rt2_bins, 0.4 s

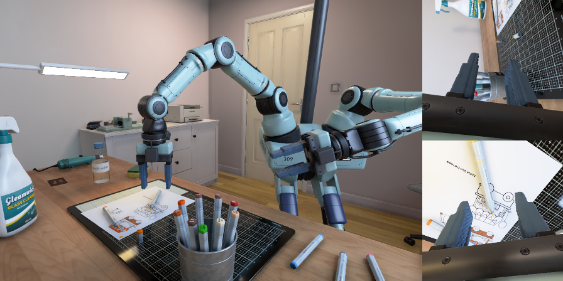R 286 -570 757, 0 0 -100, -5 100 0, 60. L 381 -242 849, 5 -95 -31, -2 31 -95, 39. Camera 929 -377 1008, -98 -5 -18, -5 100 0

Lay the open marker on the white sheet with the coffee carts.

0 117 140 161 128 128 128 93 128 128 128 128 128 128 150
